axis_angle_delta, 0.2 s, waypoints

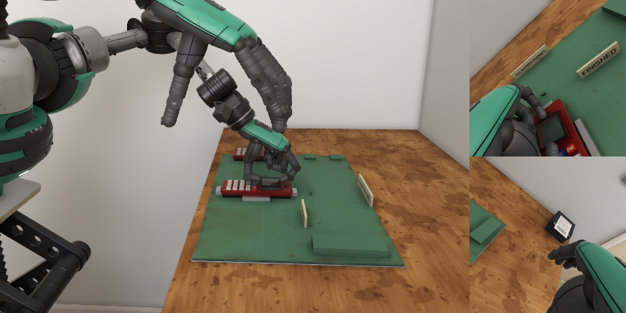R 496 -249 255, 0 0 -100, 100 0 0, 96, tips 15 -12 123, 21 106 124, 4 106 125, -13 107 122, -28 104 102. L 556 143 26, 2 1 -100, -100 0 -2, 22, tips 16 -21 107, 17 -71 108, 6 -45 65, -10 -42 57, -22 -41 52. Base. Camera 540 -726 365, -6 95 -31, 100 7 0

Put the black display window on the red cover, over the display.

right position: 0.0 0.0 0.0
left position: 0.0 -0.1 -0.1; rotation: -0.94 -0.25 0.23 2.2; gripper: 0.7; thumb: 0.0 -0.4 -0.1; index: 0.0 0.5 -0.2; middle: 0.0 0.0 0.0; ring: 0.0 0.0 0.0; little: 0.1 0.0 0.0
base: 0.0 0.0 0.0
